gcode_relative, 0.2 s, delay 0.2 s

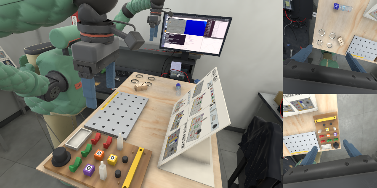R 653 -582 1391, 0 0 -100, 1 -100 0, 84. L 633 110 1401, 0 0 -100, 0 -100 0, 110. Base. Camera 817 -861 1581, -20 83 -52, 96 27 6

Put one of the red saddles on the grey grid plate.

T1 G91 G1 X-3.7 Y9.2 Z-15.2 A-0.1 B0.0 C7.7 S25.6
T2 G91 G1 X0.6 Y-0.5 Z-0.2
